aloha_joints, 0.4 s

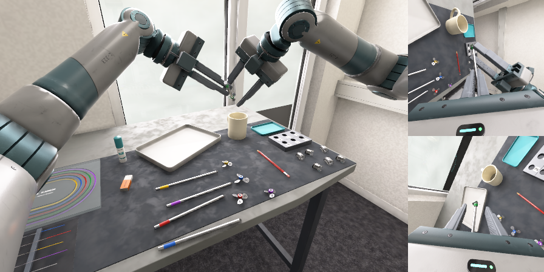R joints 68 50 -53 125 -128 95 -46, 660 -263 229, 65 4 -76, -73 -27 -63, 56. L joints 74 6 -56 75 -77 75 52, 623 -197 265, -22 -80 -56, -5 -57 82, 7. Torso joints 688. Camera 197 164 409, 74 -49 -46, -57 -82 -3
[1.294, 0.107, -0.975, 1.314, -1.341, 1.302, 0.913, 0.05, 1.189, 0.867, -0.920, 2.177, -2.227, 1.654, -0.798, 0.44, 0.688]

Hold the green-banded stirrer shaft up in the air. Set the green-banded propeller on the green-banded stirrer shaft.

[1.261, 0.181, -0.961, 1.376, -1.372, 1.321, 0.615, 0.00, 0.922, 1.079, -0.723, 2.137, -1.958, 1.008, -1.034, 0.44, 0.689]
